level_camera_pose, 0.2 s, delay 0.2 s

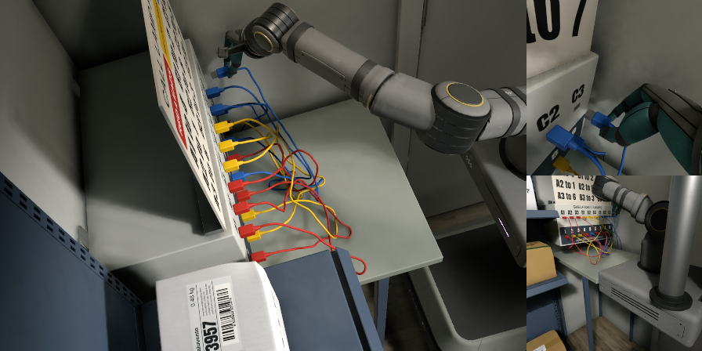R -202 781 750, -43 90 -10, -26 -1 97, 5, tips 13 27 104, 13 51 105, 6 37 54. Base. Camera 1883, -14 84 53, 99 17 0
R450695438457590490474499597005t500500500i500500500m500500500 B500500500

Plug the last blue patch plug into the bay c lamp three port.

R450695438457590490474499597000t500506498i501494498
